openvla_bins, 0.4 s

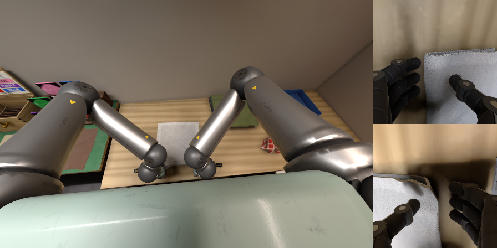R 64 215 675, -2 24 97, 8 97 -24, 41, tips 0 -30 144, 23 28 146, 0 28 147, -23 28 146. L -139 223 667, -3 24 97, -7 -97 24, 40, tips 0 30 145, 23 -28 147, 0 -28 147, -23 -28 147. Base. Head -5 58. Camera 1483, 0 -53 -85

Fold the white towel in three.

128 133 123 121 129 127 83 128 128 128 128 128 128 128 128 128 128 128 128 128 134 123 121 129 129 82 128 128 128 128 128 128 128 128 128 128 128 128 128 128 128 128 128
